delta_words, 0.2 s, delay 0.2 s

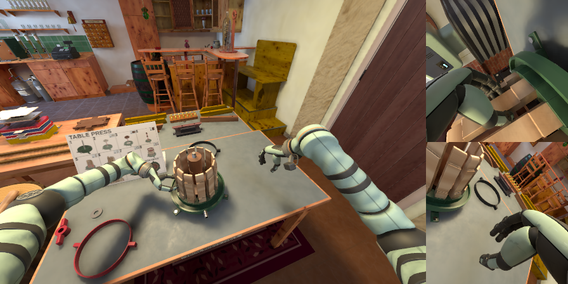R 205 408 367, 0 100 0, -51 0 86, 33, tips 13 16 105, 20 62 106, 5 61 106. L -159 507 366, 90 34 28, -30 0 95, 28, tips 14 -18 104, 20 -58 105, 5 -58 105. Base. Head 0 32. Camera 629, 0 62 78, 100 1 0

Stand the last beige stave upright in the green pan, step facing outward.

R up 4 away 2 close 4t500502500i500499500m500499500 L left 19 up 6 near 5 tipaway 1 cw 1 tipleft 1 open 12t500506500i500492500m500491500 B500500500 E499500
